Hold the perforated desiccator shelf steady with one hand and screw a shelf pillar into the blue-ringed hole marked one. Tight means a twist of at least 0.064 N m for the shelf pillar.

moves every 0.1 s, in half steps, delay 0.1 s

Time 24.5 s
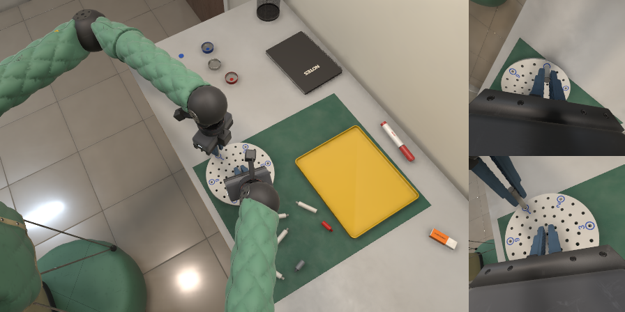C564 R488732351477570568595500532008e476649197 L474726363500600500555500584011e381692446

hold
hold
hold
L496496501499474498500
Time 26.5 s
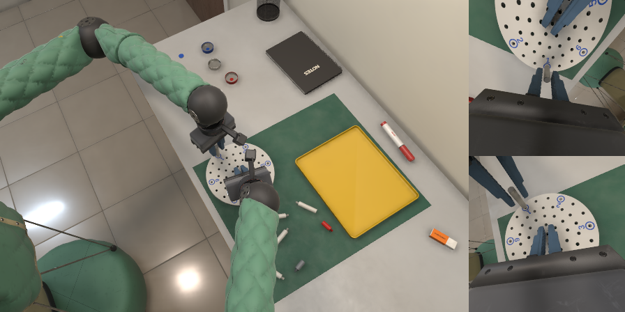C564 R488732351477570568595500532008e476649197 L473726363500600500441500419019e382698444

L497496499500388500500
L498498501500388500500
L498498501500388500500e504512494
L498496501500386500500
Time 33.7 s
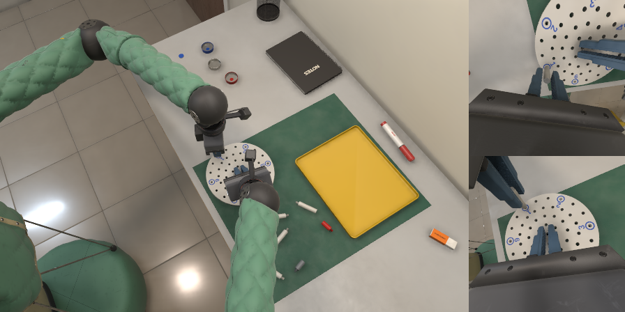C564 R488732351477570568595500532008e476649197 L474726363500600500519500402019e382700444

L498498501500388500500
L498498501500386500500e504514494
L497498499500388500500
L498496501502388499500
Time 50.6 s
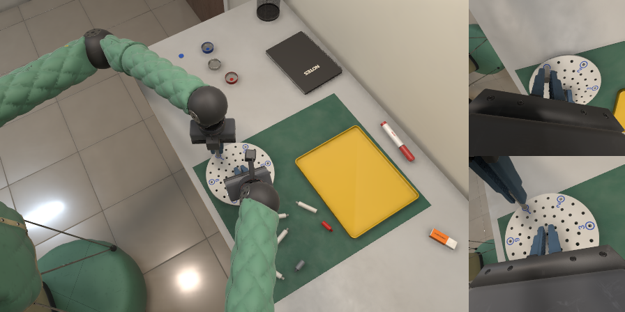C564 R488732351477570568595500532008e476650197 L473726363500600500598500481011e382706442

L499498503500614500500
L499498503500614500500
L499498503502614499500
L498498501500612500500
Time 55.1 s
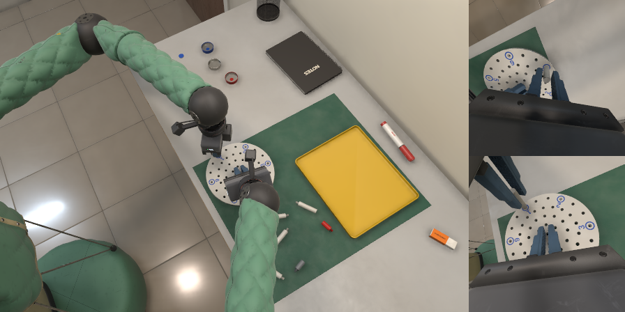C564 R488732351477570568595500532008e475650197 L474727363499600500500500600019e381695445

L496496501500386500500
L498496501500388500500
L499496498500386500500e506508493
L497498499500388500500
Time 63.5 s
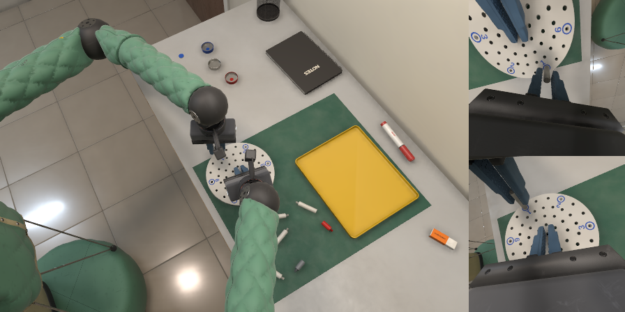C564 R488732351477570568595500532008e476649197 L474727363500600499401500488019e381699444

L496498501500386500500
L496496501500386500500
L498498501500386500500
L498498501500390500500
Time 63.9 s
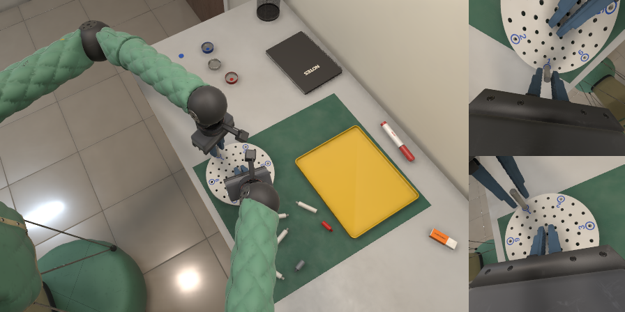C564 R488732351477570568595500532008e476650197 L473727363500600499443499418019e381701444

L498498501500388500500e504512494
L497496499500386500500
L497496499500386500500
L498498501500386500500
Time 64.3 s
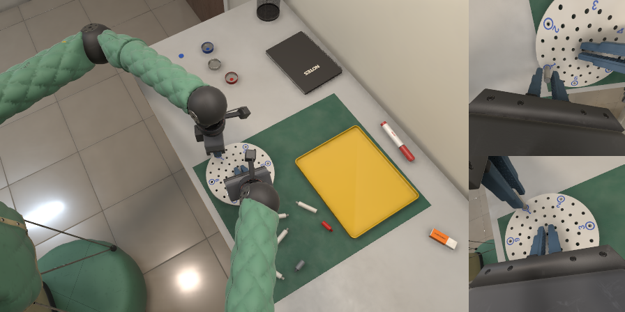C564 R488732351477570568595500532008e476650197 L474727363500600500522500403019e382703444

L498496501500386500500
L498498501500388500500e505516492
L498498501500388500500
L496496501500386500500
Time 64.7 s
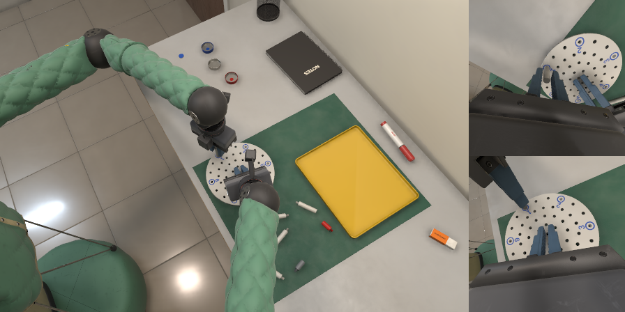C564 R488732351477570568595500532008e475650197 L474727363500600500592500460019e382707442

L496498500500384500500
L498498501500386500500e505522490
L498498501501410497481
L498496501501450497500
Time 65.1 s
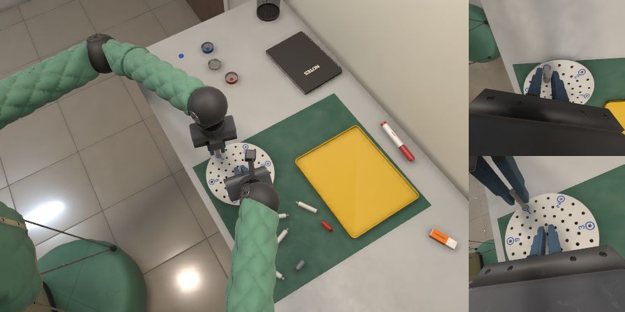C564 R488732351477570568595500532008e476649197 L474727363500600500593499537019e383711441

hold
hold
hold
hold
L498498501500522500500
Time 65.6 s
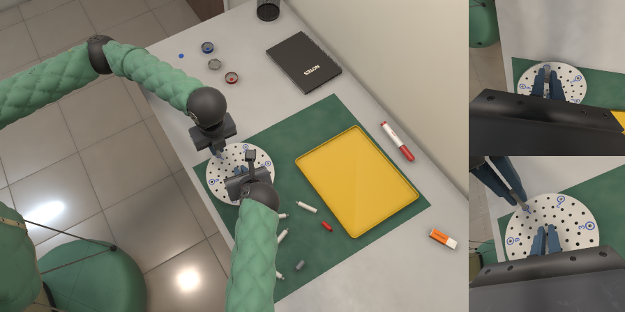C564 R488732351477570568595500532008e476650197 L473727363501600501590499543011e383712441

L498498501500566500500
L498498501500600500500e500484504
L498498501500610500500
L498498501500614500500
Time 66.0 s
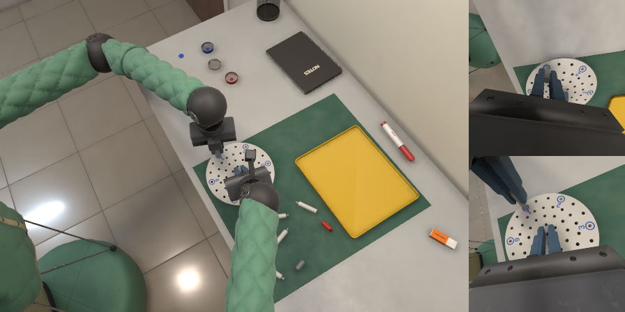C564 R488732351477570568595500532008e476649197 L474727363501600500600499503011e383710441

R496506501 L498498501500614500500
L498498501500614500500e503486501
R496508501 L496498501500614500500
L496498501500614500500
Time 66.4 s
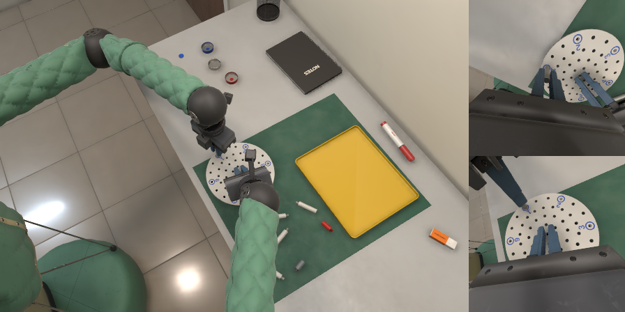C564 R488732351477570567595500532008e476649197 L474727363501600500569499428011e382706443

L496498501500610500500
R496508500 L496498501501612502500e504488499
L496498501501612502500
L496498501500614500500
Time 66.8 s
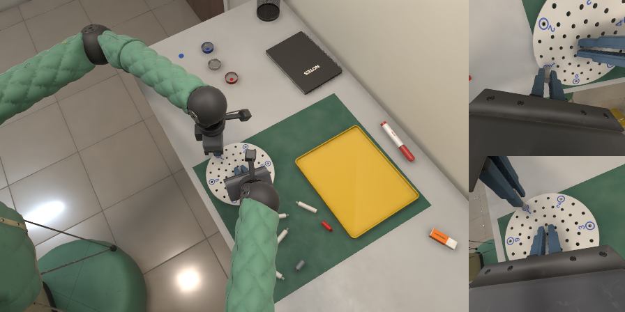C564 R488732351477570568595500532008e476649197 L474727363500600499493499400011e382703444

L496498501500614500500
L496498501501612502500e504490499
L496498501501614502500
L497498503500612500500
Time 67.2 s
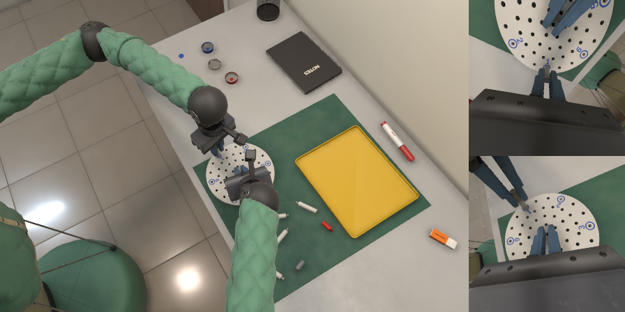C564 R488732351477570568595500532008e476649197 L474727363500600499421499439011e382701444

L497498503500612500500
L497498503502612499500e502492499
L497498503502614499500
L497498503500612500500
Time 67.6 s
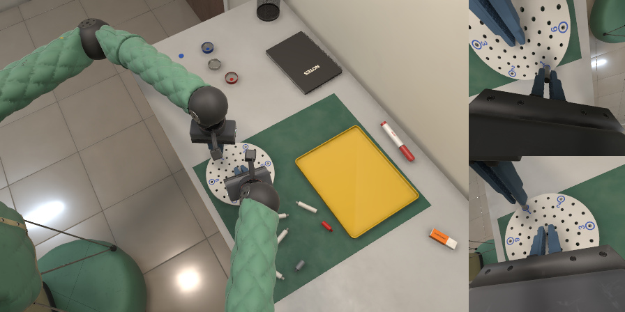C564 R488732351477570568595500532008e476650197 L473727363500600499402500518011e381699445

L497498503501614502500
L497498503502612499500e507490495
L499498503502602499500e503472501
L499498503500586500500e500456504
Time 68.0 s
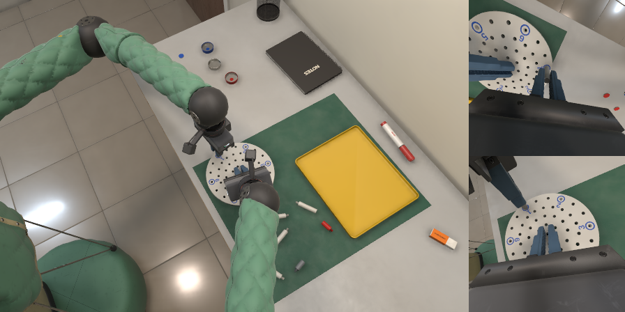C564 R488732351477570568595500532008e476650197 L473727363499600500447500585011e381697445

R496506501 L499498503500566500500
L499498503502558499500
R496508500 L499498503502558499500e505496496
L499498503500558500500
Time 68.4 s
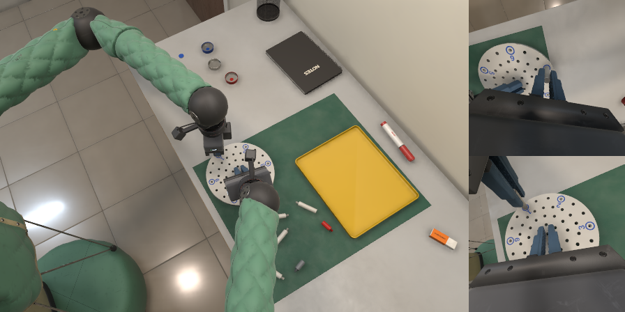C564 R488732351477570567595500532008e476650197 L473727363499600500500500600011e381691446

L498498501500560500500
L498498501502560499500
L498498501502550499500
L498498501500528500500
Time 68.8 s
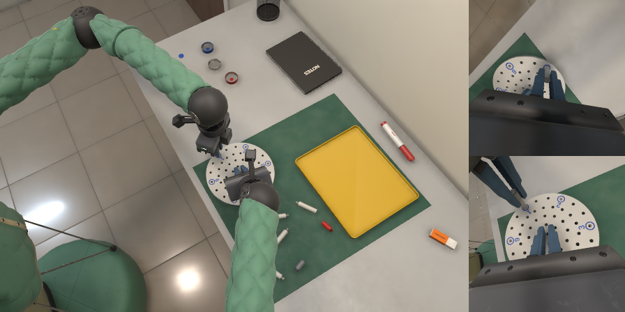C564 R488732351477570568595500532008e476650197 L474727363500600501541499591011e381690446

hold
hold
L496498501500500500529
hold
hold
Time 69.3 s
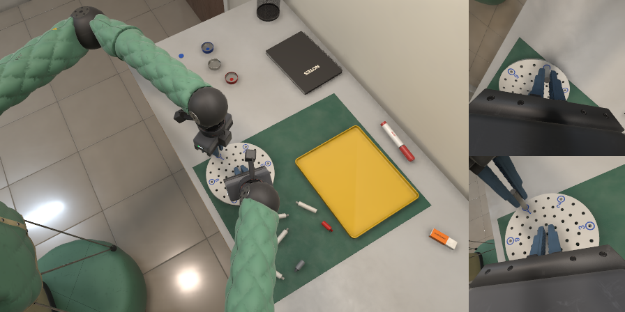C564 R488732351477570568595500532008e476650197 L474727363500600500552500585010e381690446

hold
L498496501
hold
R496506500 L498496501499500498507
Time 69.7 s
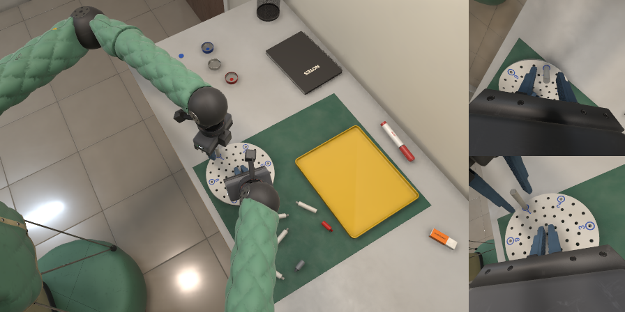C564 R488732351477570568595500532008e475650197 L473727363500600500552500585039e381690446

R498492494 L498480501
R501470485498500501517 L498458501500500500511
R504440473 L497430499e512466491
R507416463499500498540e493496488 L496410500502500499508e511454489
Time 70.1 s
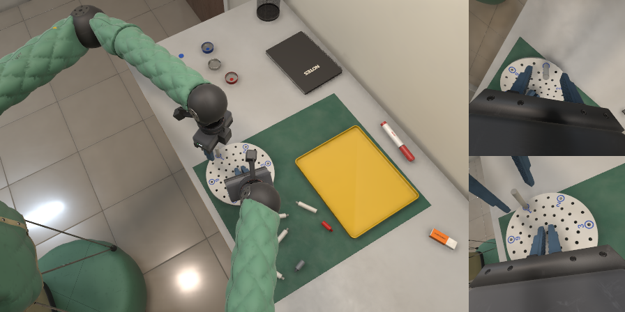C564 R489730349477570567595500532008e475649195 L474724363500600500552500585057e381688446

R508418460499500498537e483486468 L494410500e509450490
R509428462500500500533e483488472 L496420501500500500504e503432492
R507448469 L496440501e500438494
R507458478 L499450503
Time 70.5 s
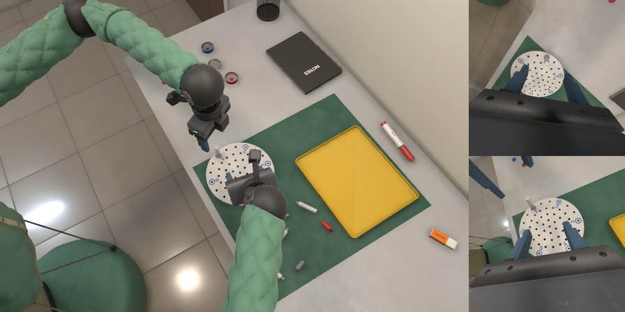C564 R491713340477570567595500532070e469644185 L473704363500600501552499585069e381671445

R502476489 L499474503
L498488501
hold
hold
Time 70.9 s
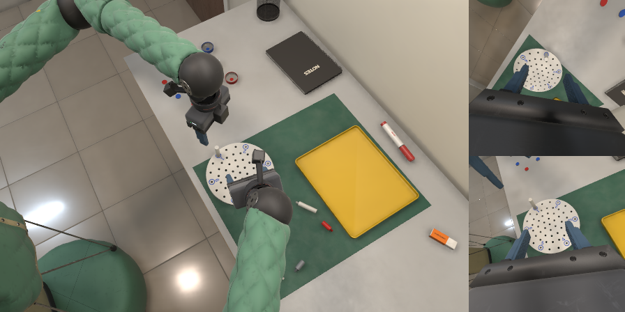C564 R492709338477571567595500532070e468644183 L474700363500600501552499585069e381669445

hold
hold
hold
hold
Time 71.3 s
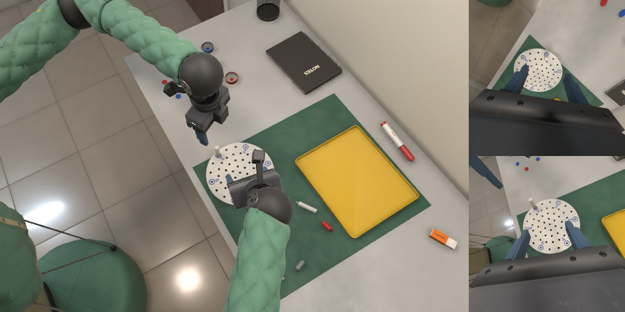C564 R492709338477571567595500532070e468644183 L473700363500600501552499585069e381669445

hold
hold
hold
hold
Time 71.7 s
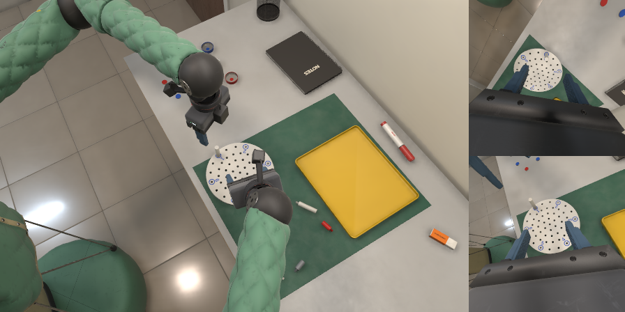C564 R492709338477571567595500532070e468644183 L474700363500600501552499585069e381669445

done
